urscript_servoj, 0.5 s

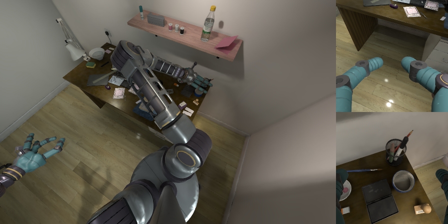R joints -10 68 -72 111 159 -2 4, 462 -795 206, -10 -72 -68, -100 7 7, 199, tips 0 -115 232, 37 161 209, 0 112 235, -37 164 207. L joints 84 72 71 94 -31 40 13, 723 401 230, 53 -68 -51, -77 -64 5, 40, tips 0 35 232, 37 -164 207, 0 -32 234, -37 -164 207. Torso joints 184. Camera 24 -41 1116, 34 -31 -89, -66 -75 0
servoj([-0.1802, 1.1942, -1.2581, 1.9394, 2.7707, -0.0290, 0.0768]) # right
rq_move(4) # right
set_thumb([0.000, -0.115, 0.232]) # right
set_index([0.037, 0.161, 0.209]) # right
set_middle([0.000, 0.112, 0.235]) # right
set_ring([-0.037, 0.164, 0.207]) # right
servoj([1.4741, 1.2592, 1.2318, 1.6428, -0.5404, 0.7022, 0.2225]) # left
rq_move(205) # left
set_thumb([0.000, 0.035, 0.232]) # left
set_index([0.037, -0.164, 0.207]) # left
set_middle([0.000, -0.032, 0.234]) # left
set_ring([-0.037, -0.164, 0.207]) # left
set_torso([0.184])

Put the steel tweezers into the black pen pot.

servoj([-0.1846, 1.0432, -1.0568, 1.8560, 2.5638, -0.3073, 0.4949]) # right
rq_move(49) # right
set_thumb([0.000, -0.099, 0.232]) # right
set_index([0.037, 0.164, 0.207]) # right
set_middle([0.000, 0.090, 0.235]) # right
servoj([1.4744, 1.2581, 1.2322, 1.6438, -0.5401, 0.7018, 0.2233]) # left
rq_move(204) # left
set_thumb([0.000, 0.036, 0.231]) # left
set_index([0.037, -0.163, 0.207]) # left
set_ring([-0.037, -0.163, 0.207]) # left
